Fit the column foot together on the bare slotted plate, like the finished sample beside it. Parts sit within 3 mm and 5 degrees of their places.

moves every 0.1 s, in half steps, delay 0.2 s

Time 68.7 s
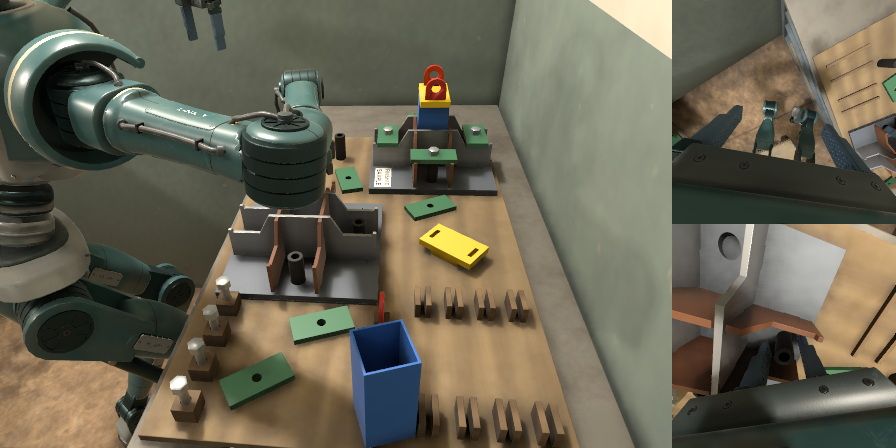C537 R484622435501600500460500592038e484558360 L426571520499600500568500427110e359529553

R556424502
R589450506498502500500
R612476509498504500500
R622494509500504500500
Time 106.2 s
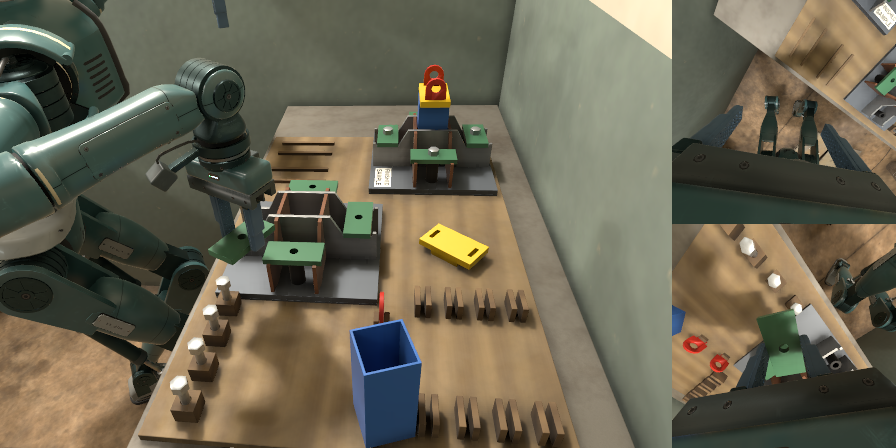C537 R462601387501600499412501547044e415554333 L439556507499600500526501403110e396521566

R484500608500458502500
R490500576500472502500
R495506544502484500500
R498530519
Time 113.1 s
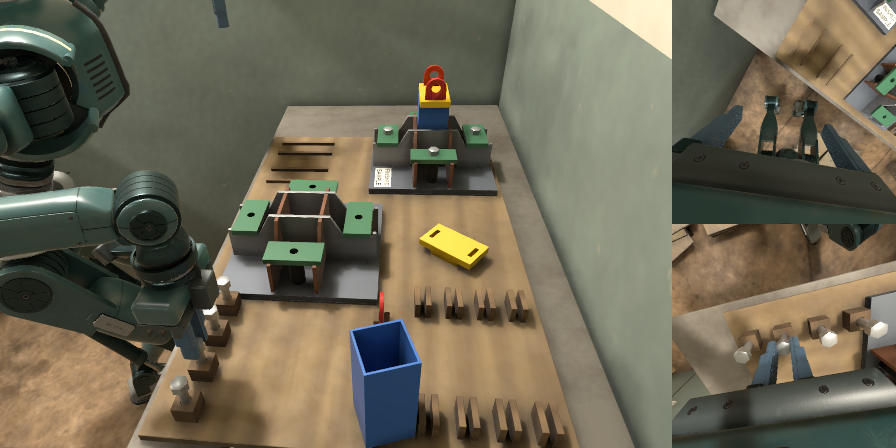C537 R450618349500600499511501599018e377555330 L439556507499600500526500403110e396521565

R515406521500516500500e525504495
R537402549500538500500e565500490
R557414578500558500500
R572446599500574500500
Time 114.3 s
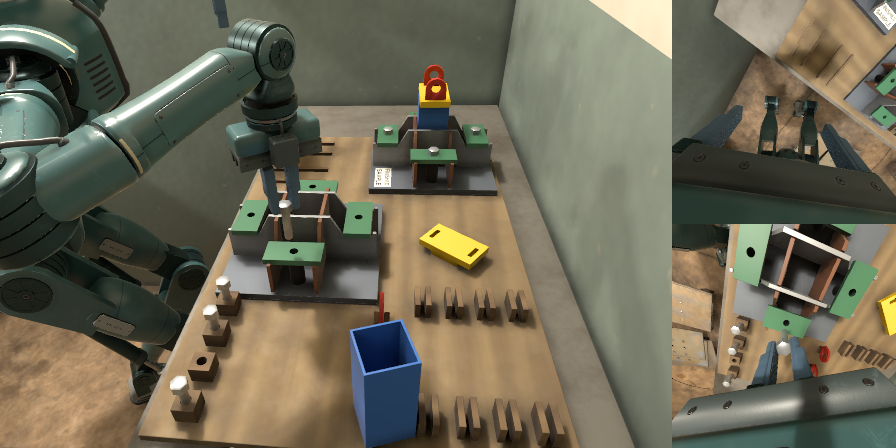C537 R479593389501600499591500541018e426554337 L439556507499600500526500403110e396521565

R500528500
R500520500
R500510500
hold
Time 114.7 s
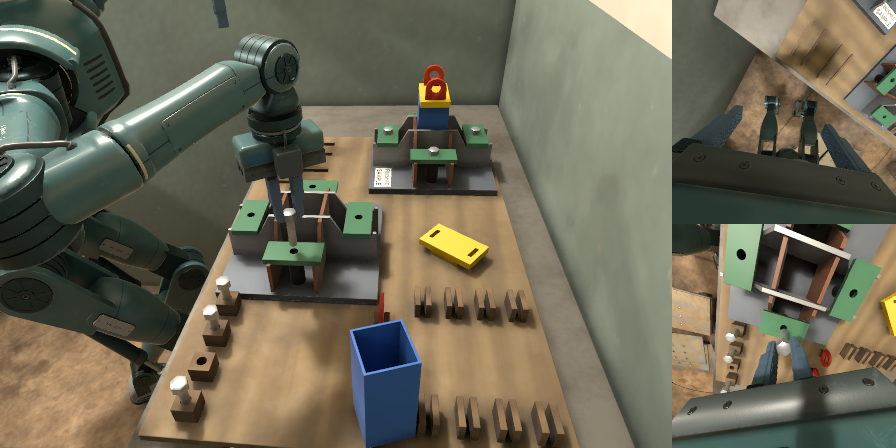C537 R479598389501600499592500540018e426554337 L439556507499600500526500403110e396521566

hold
R500500500
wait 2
R500502500
R500504500502500502500
R500508500
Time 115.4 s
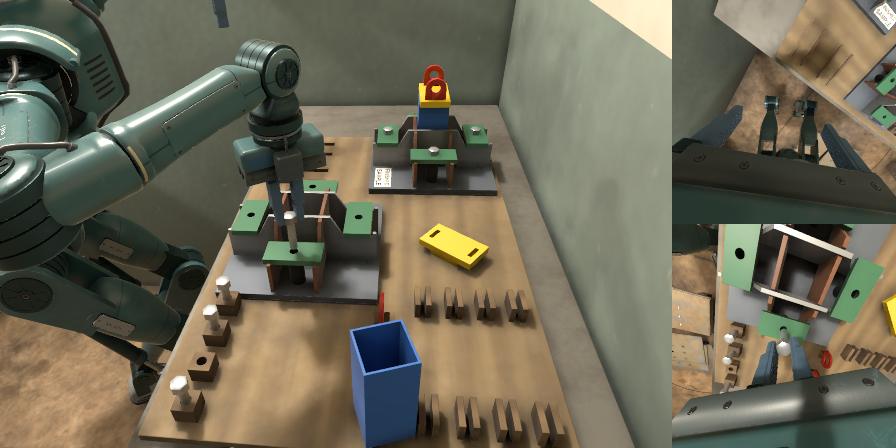C537 R479599389501600499592500540018e426554337 L439556507499600500526500403110e396521566

R500510500
R498510500
R498508500
R500506500
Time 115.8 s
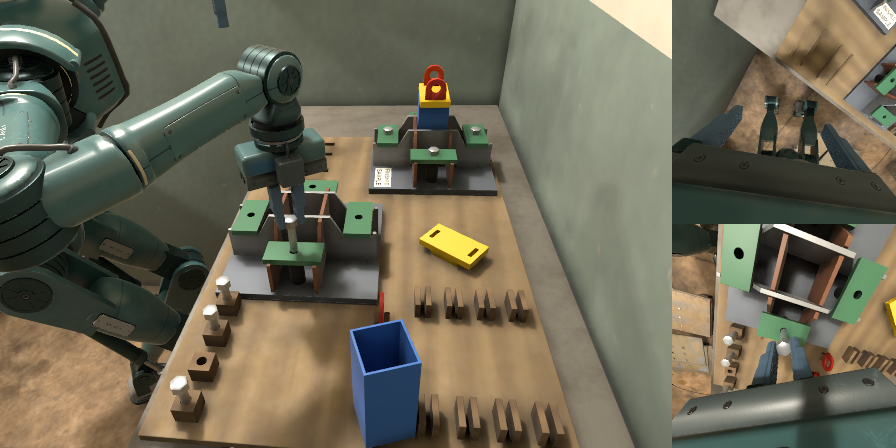C537 R479601389500600500592500540018e426554337 L439556507499600500526500403110e396521566

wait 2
R500500500
hold
R500502500
R502506500
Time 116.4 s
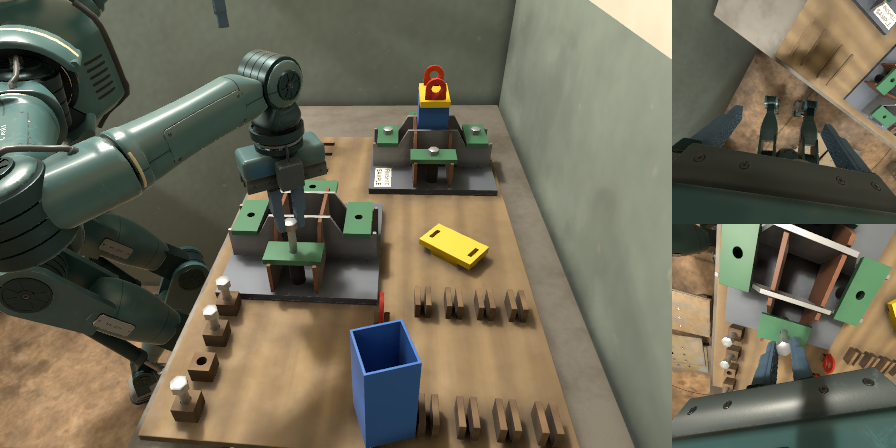C537 R479602389500600500592500540018e426554337 L439556507499600500526500403110e396521566

R502512500
R500518500
R500526500
R500532500
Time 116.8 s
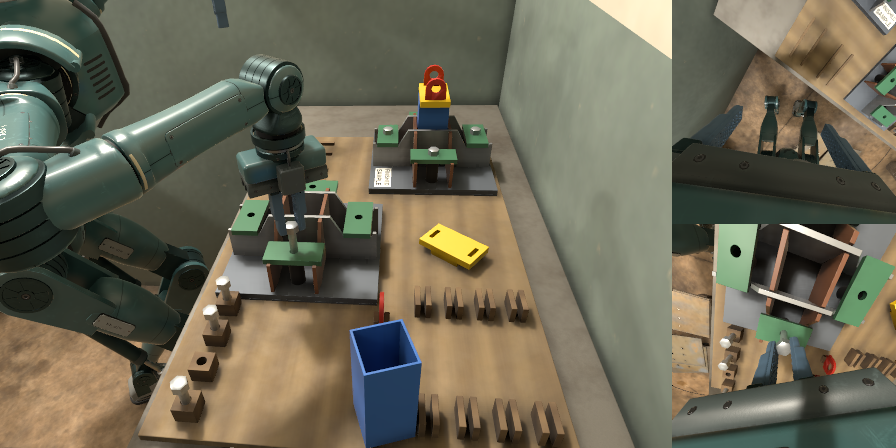C537 R479604389500600500592500540018e426555337 L439556507499600500526500403110e396521566

R500532500
R500528500
R500520500
R500514500
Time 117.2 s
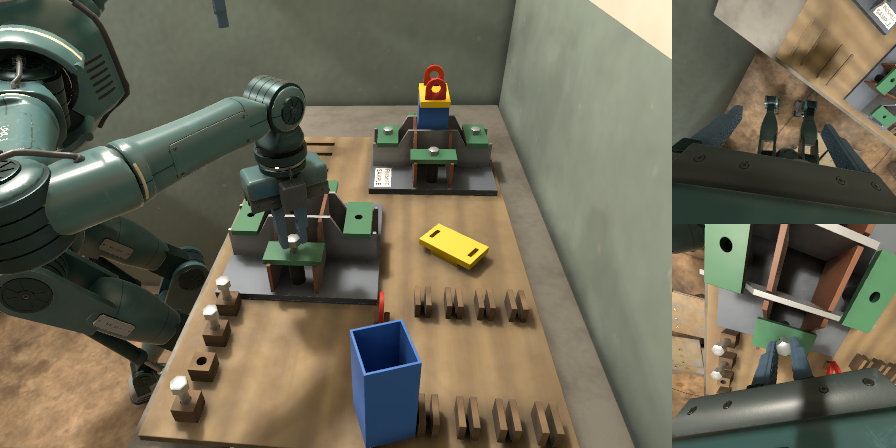C537 R479611389500600500592500540018e425555337 L439556507499600500526500403110e396521566

R500508500
hold
hold
R500500500500500500515
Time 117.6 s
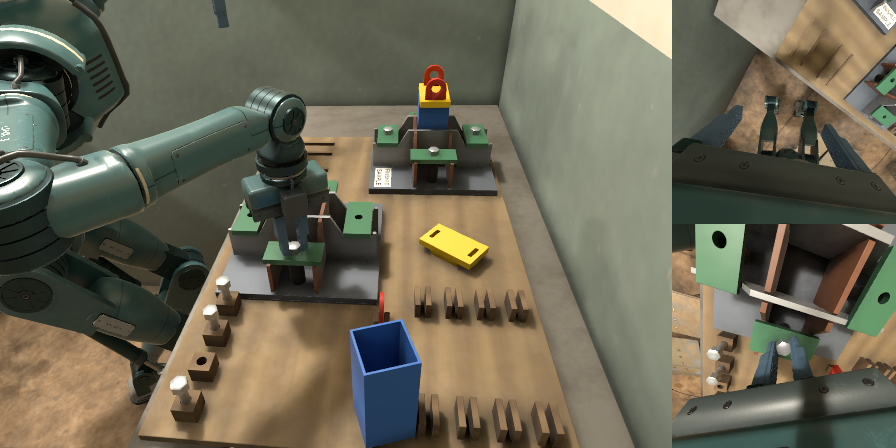C537 R479613389500600500592500540018e425555337 L439556507499600500526500403110e396521566

hold
hold
hold
hold
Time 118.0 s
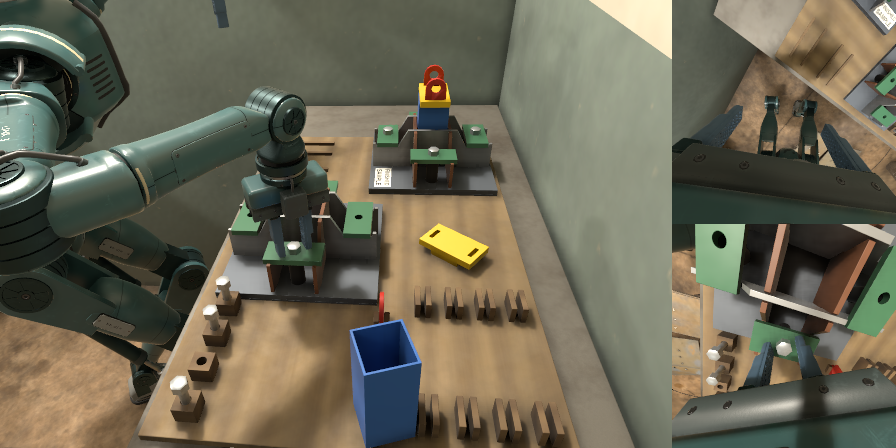C537 R479613389500600500592500540033e425555337 L439556507499600500526500403110e396521566

hold
R500484498
R496466493500500500503
R481456469
R465460440
R447474407e405490467
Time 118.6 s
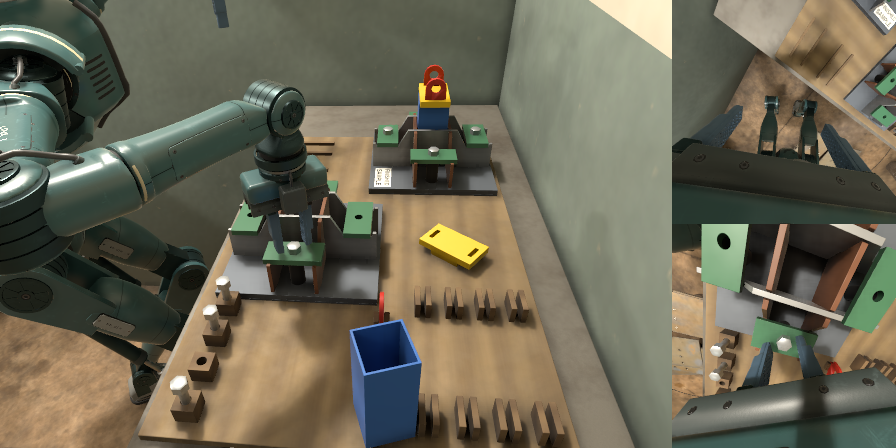C537 R479608388500600500592500540036e422554335 L439556507499600500526500403110e396521566

R435492387498500502500e383494470
R429500378e375494480
R428500374e373492490
R430500374e382496501
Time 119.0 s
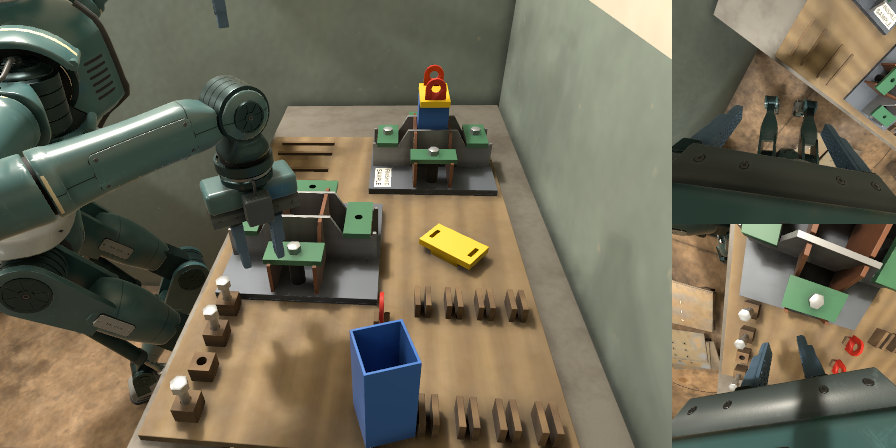C537 R469604371500600499592500540036e405553330 L439556507499600500526500403110e396521566

R434500381
R447500403500498502500
R461504431
R480520463
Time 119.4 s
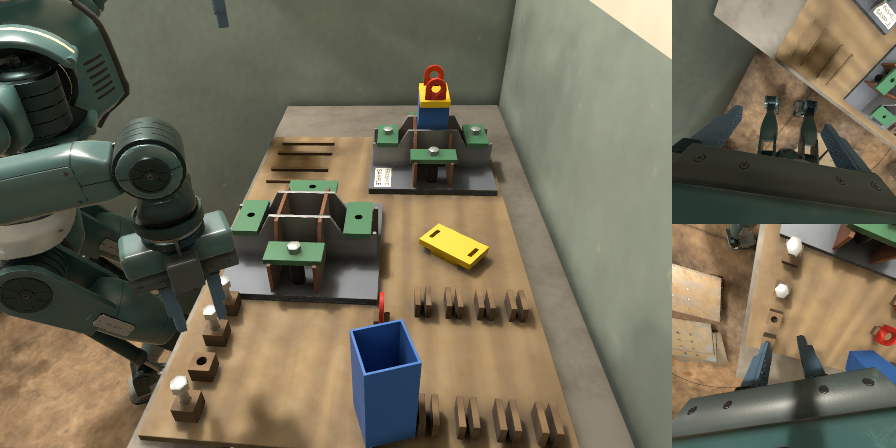C537 R453604344500600499592500540036e380551330 L439556507499600500526500403110e396521566

R493536487
R500540498e502506500
R502536500e504508499
R502522500e504504499
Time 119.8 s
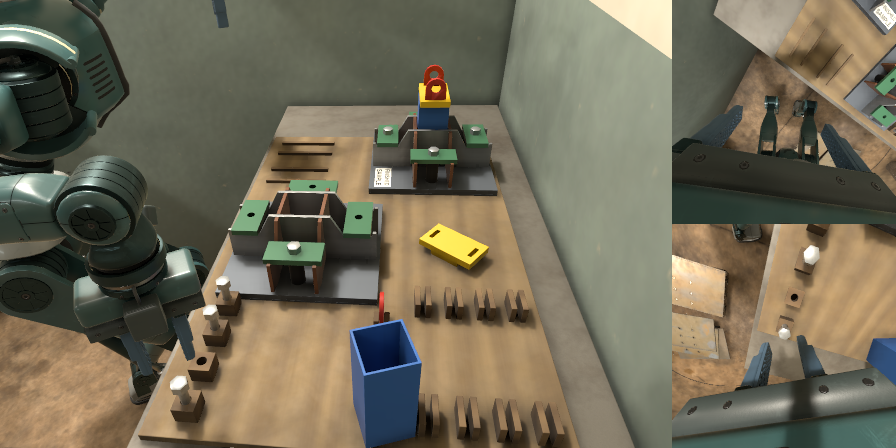C537 R448609334499600500591501541036e373551331 L439556507499600500526500403110e396521566

Re502502500
hold
hold
R500512500
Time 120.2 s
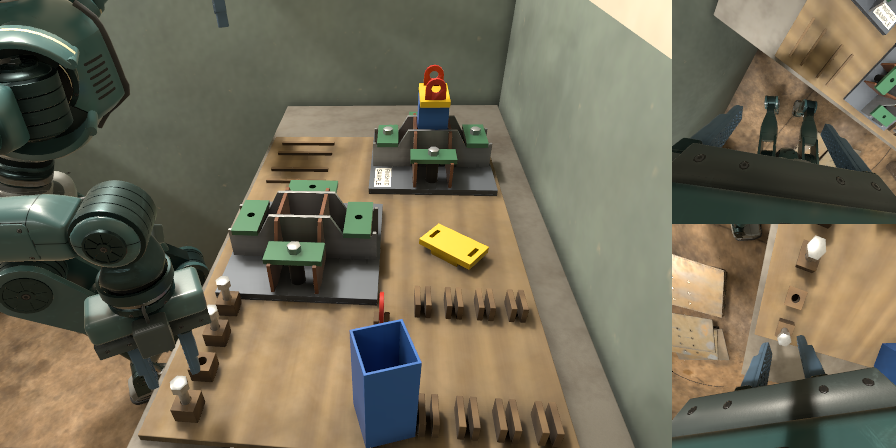C537 R448613334499600499591501541036e374552331 L439556507499600500526500403110e396521566

R500524500500500498500
R500528500
R498524500
R500514500
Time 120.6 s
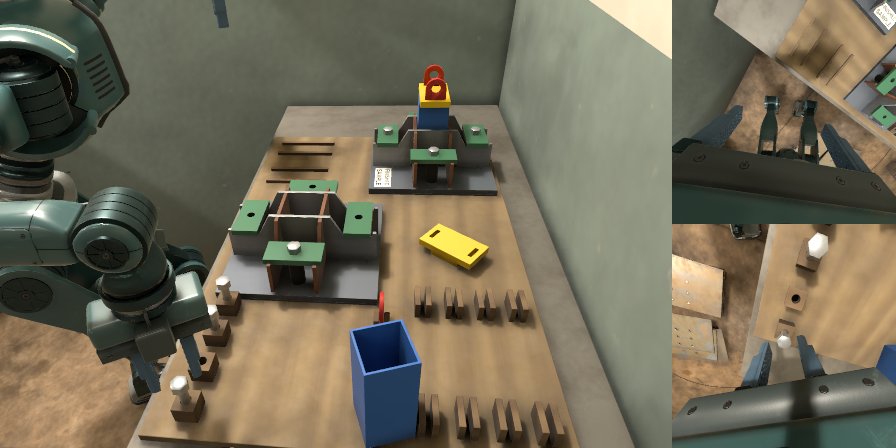C537 R448616334499600499591501541036e374552331 L439556507499600500526500403110e396521566

hold
hold
R500500500500500500464
hold
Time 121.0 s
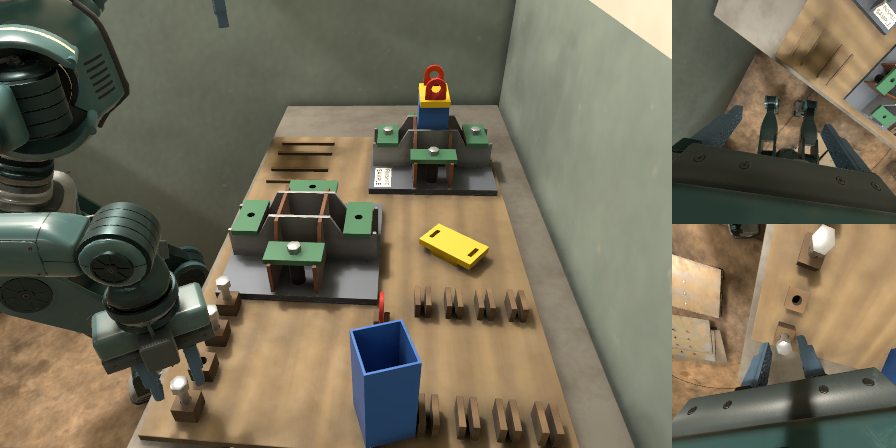C537 R448619334499600499591501541036e374552331 L439556507499600500526500403110e396521566

R500502500
hold
hold
hold
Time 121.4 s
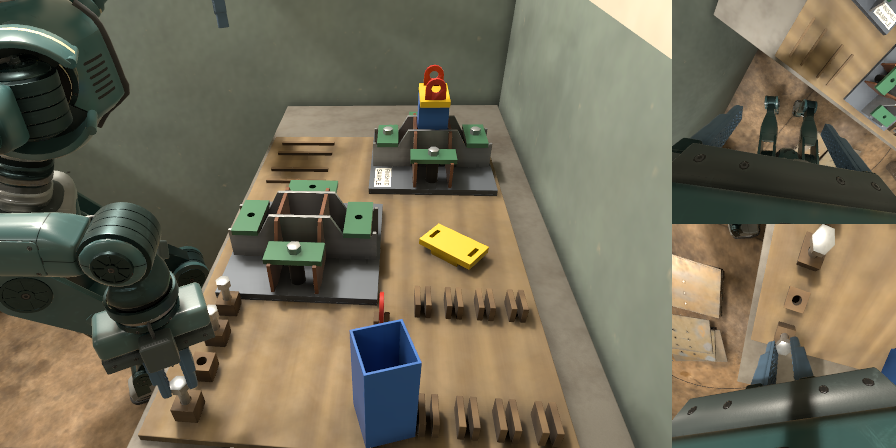C537 R448619334499600499591501541019e374552331 L439556507499600500526500403110e396521566

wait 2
R500484500
R500462502e494500501
R509430512e504500499
R523404530e523498495
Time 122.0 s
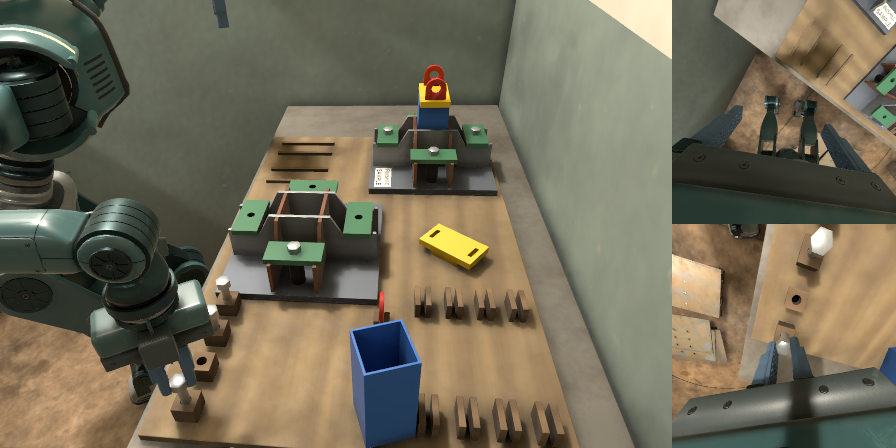C537 R448615334500600499591501541018e373552331 L439556507499600500526500403110e396521566

R545394558e557492490
R563400583e588478490
R574430599e609482493
R578464606
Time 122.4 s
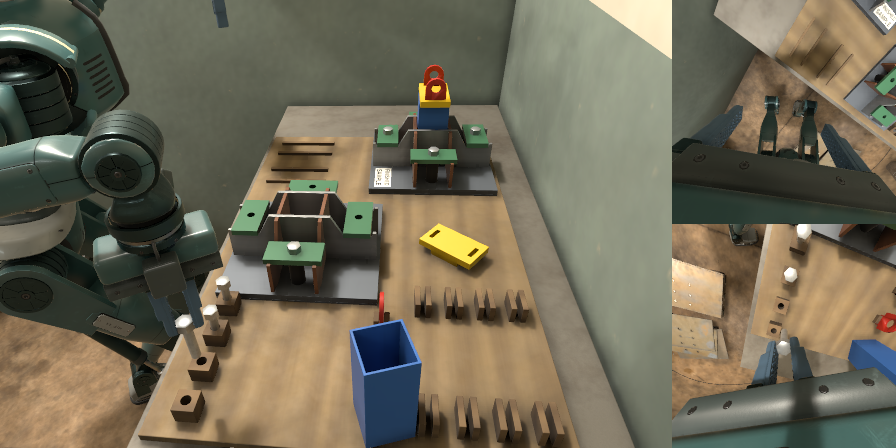C537 R457594345500600499591501540018e384550330 L439556507499600500526500403110e396521566

R580486608500500500500
R580496608
R580500608
R580502606
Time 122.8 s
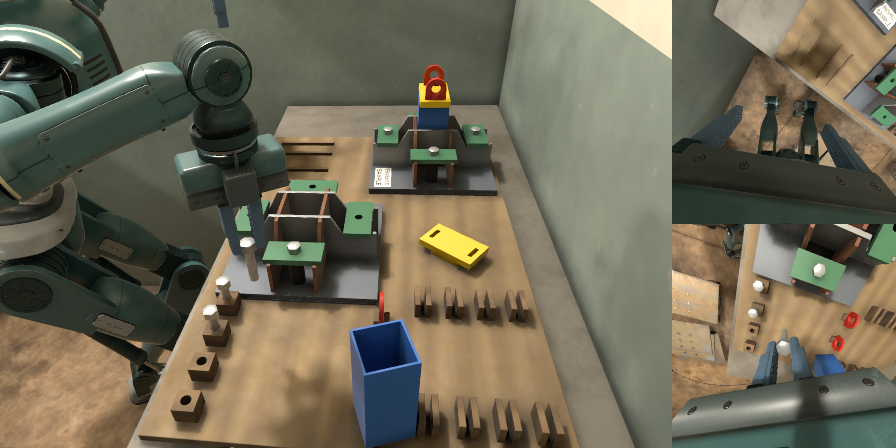C537 R472589365499600499591501540018e404550330 L439556507499600500526501403110e396521566

R580500606
R580500606500502500500e615520570
R579500604e605510578
R574498599
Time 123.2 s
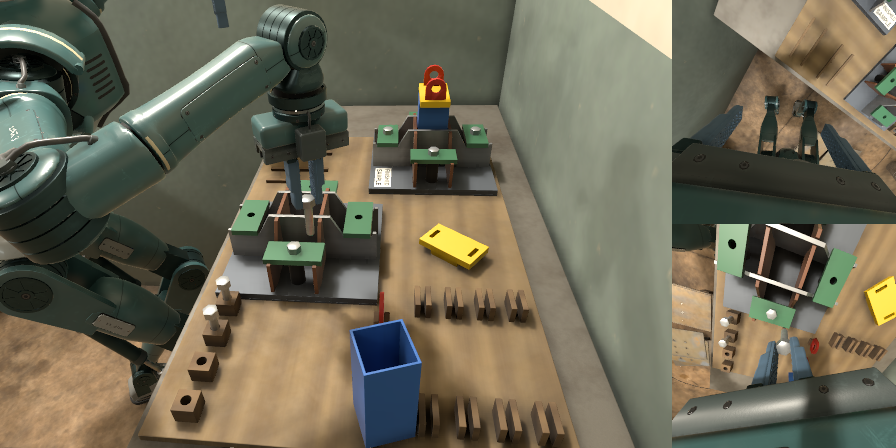C537 R489589388499600499592501540018e432555340 L439556507499600500526501403110e396521566

R560498579
R540504555
R522520526
R508536509
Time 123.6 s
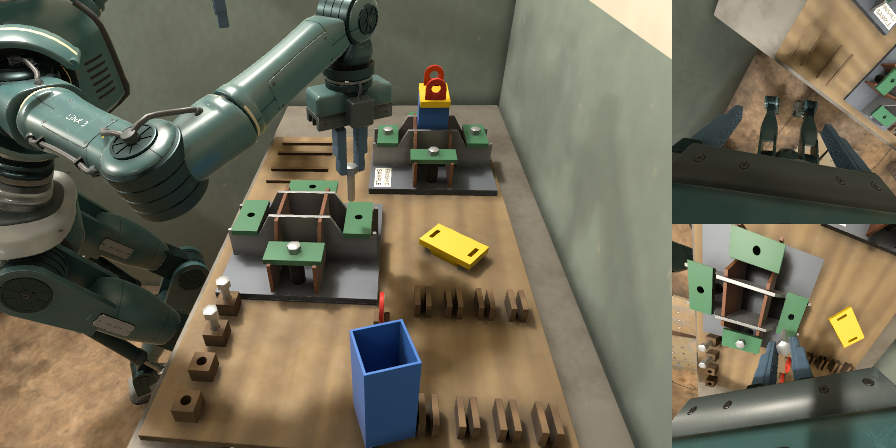C537 R503589407499600499592502540018e451557357 L439556507499600500526500403110e396521566

R502542500
R500536498
R500522500
R500510500
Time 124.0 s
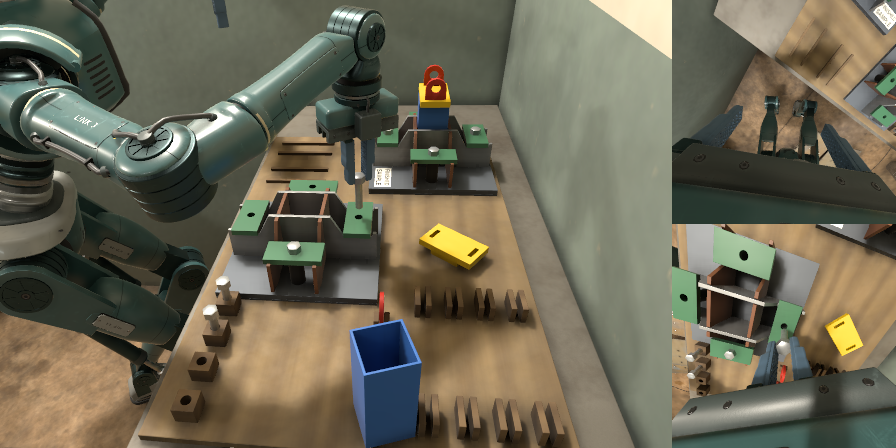C537 R505597409499600499592501540018e453559359 L439556507499600500526500403110e396521566

hold
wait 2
R500502500
R498506500502500500500
R498510502504500501500
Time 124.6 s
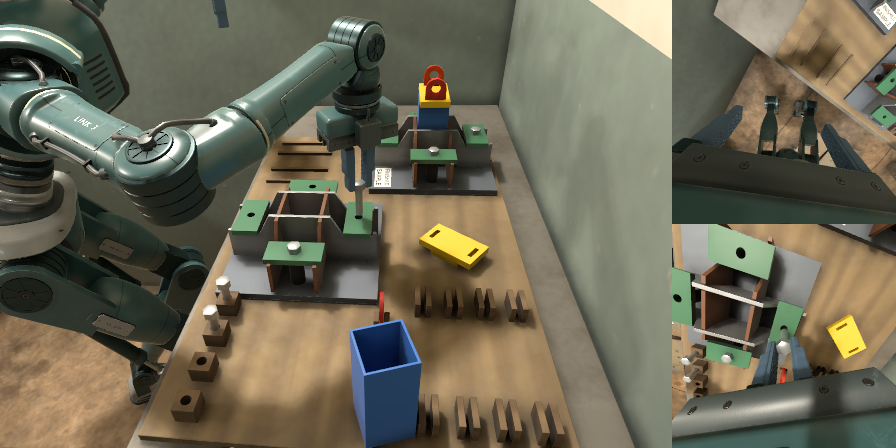C537 R505599409499600499592501540018e453560359 L439556507499600500526500403110e396521566

R500510502
R500510500
R500510500
R500506500
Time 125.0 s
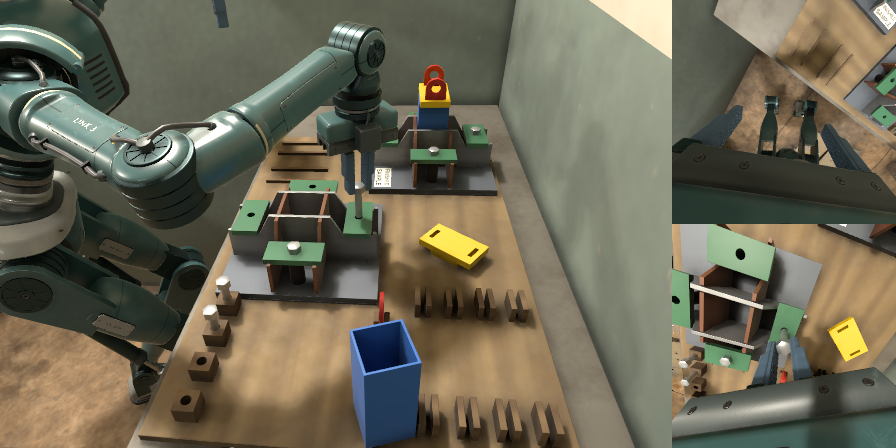C537 R505600409499600501592501540018e452560358 L439556507499600500526500403110e396521566

R500502500
hold
hold
R500504498
R500510498
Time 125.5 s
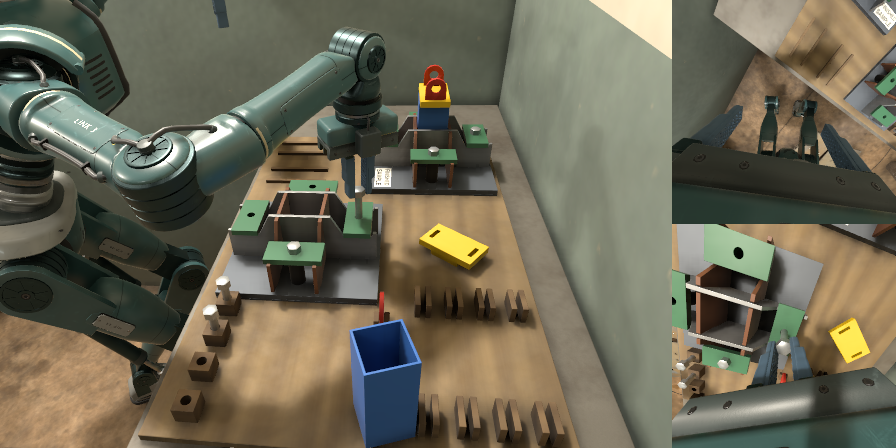C537 R505602409499600501592501540018e452561358 L439556507499600500526500403110e396521566

R500516500
R500522500
R500528500
R500532500
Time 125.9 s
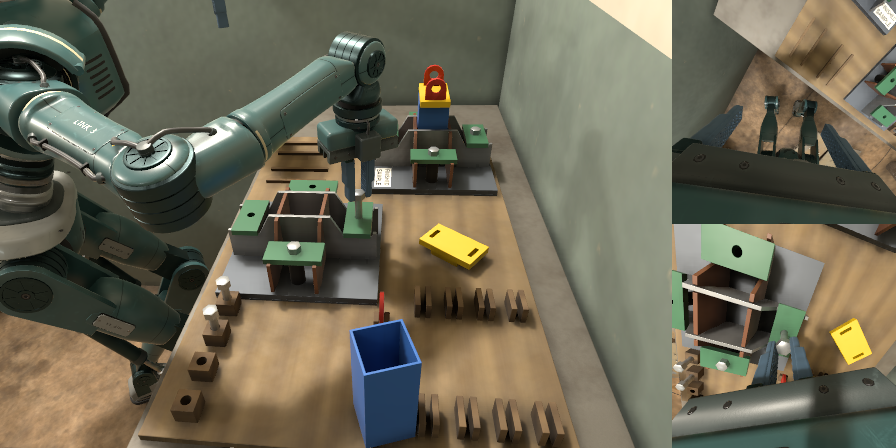C537 R505604409499600501592501540018e452562358 L439556507499600500526500403110e396521566

R500530500
R500526500
R500518500
R500510500
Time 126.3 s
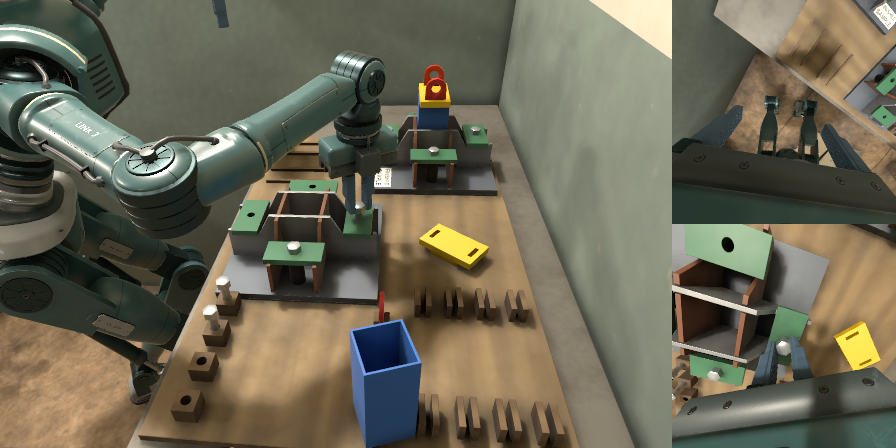C537 R505611409499600501592501540018e451564358 L439556507499600500526500403110e396521566

R500504500
hold
hold
R500500500500500500515
hold
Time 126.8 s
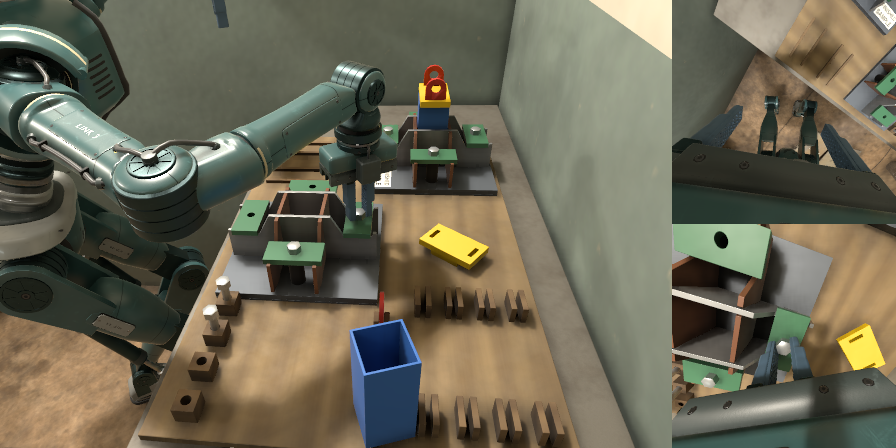C537 R505613409499600501592501540018e451564358 L439556507499600500526500403110e396521566

hold
hold
hold
hold
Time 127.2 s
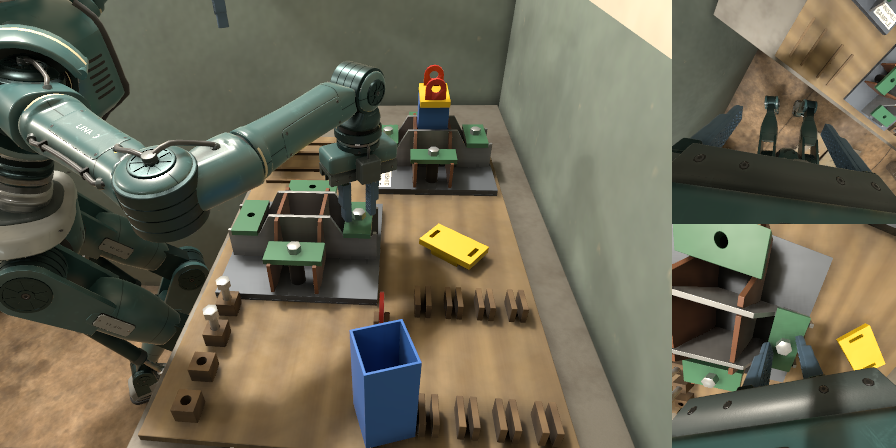C537 R505613409499600501592501540033e451564357 L439556507499600500526500403110e396521566

R497484497500498500500
R490464492500494500503
R467446472500482500500
R440440449500468500500
R419458427500454500500
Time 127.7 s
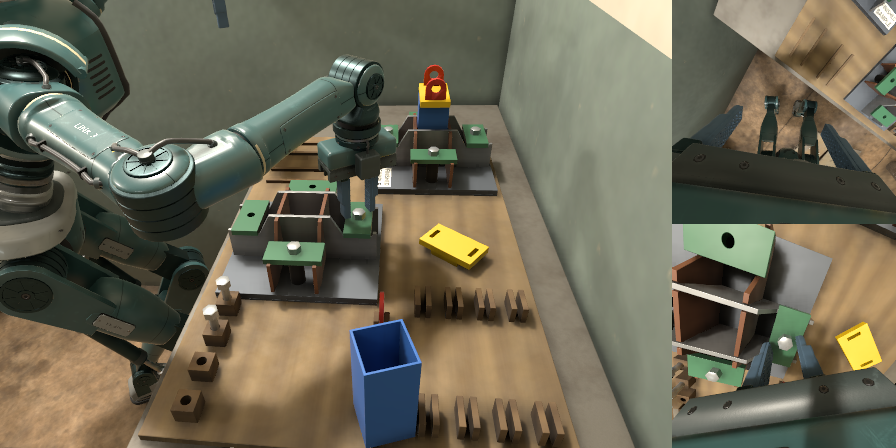C537 R503608408499600501590501543036e449562355 L439556507499600500526500403110e396521566

R404484416498444500500
R397498411498440500500
R395502410500440500500
R393502410500440502500e359456444
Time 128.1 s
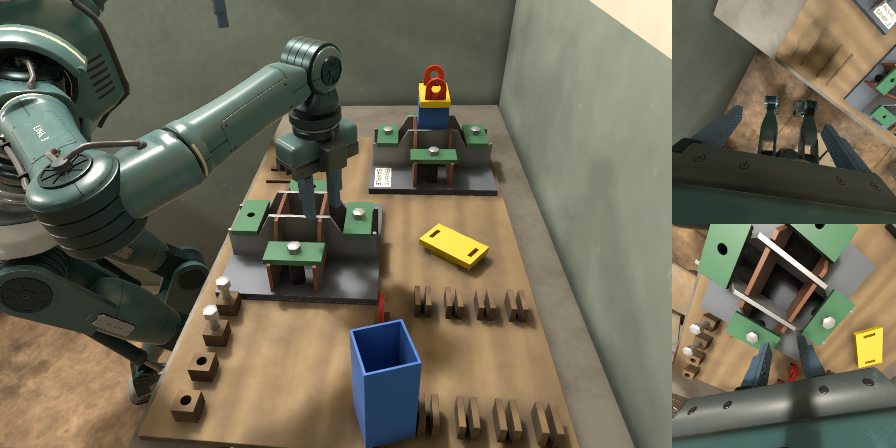C537 R488601395499600500574500568036e436557343 L439556507499600500526500403110e396521566

R395502412500442502500e355460461
R402500416500444502500e358468477
R412500425500448500500e367480491
R437502446500464500500e406486502
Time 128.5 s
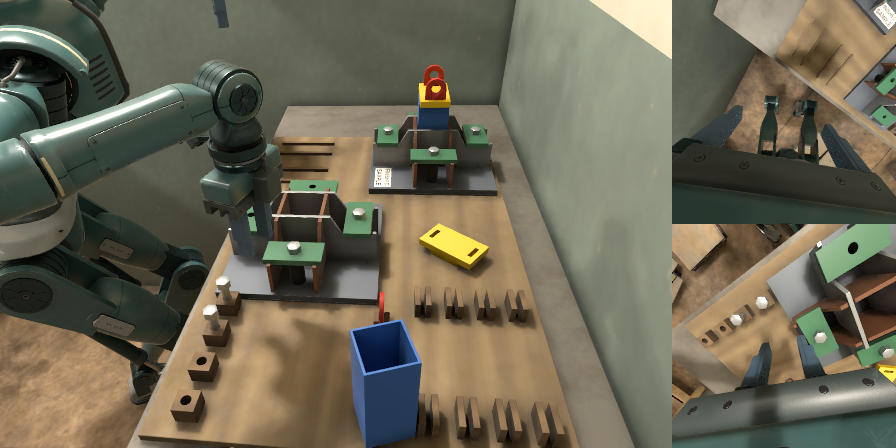C537 R463601373500600500533500594036e398547330 L439556507499600500526500403110e396521565

R465508469500480502500
R487532486498490502500
R497556497
R500556500500500500500
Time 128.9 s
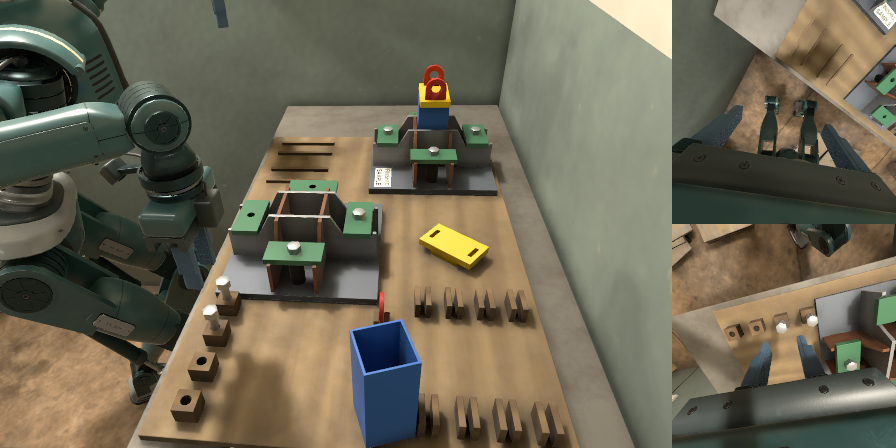C537 R452601364500600500511500599036e384545330 L439556507499600500526500403110e396521566

R500540500
R500520500
hold
hold
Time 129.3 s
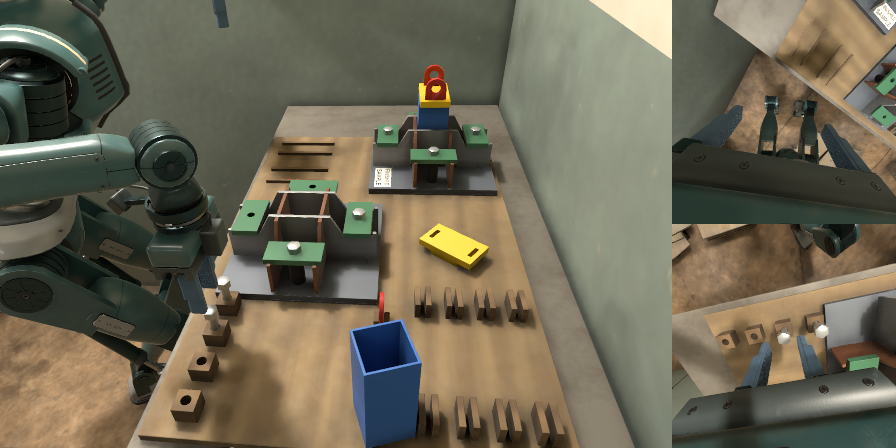C537 R451612363500600500510500600036e385544330 L439556507499600500526500403110e396521566

R500500500
R500502500
R502512500
R502522500500502500500
R500528500e506506499
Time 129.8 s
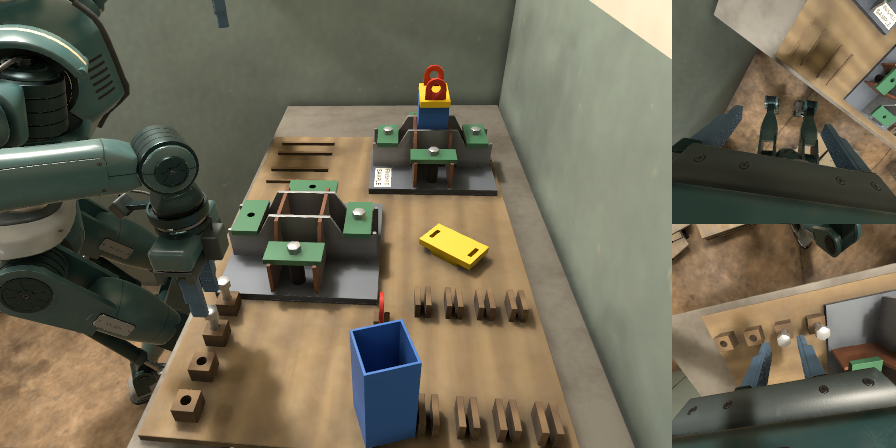C537 R451614363500600499510501600036e386544330 L439556507499600500526500403110e396521566

R500526500500500500464
R502516500
R500506500
hold
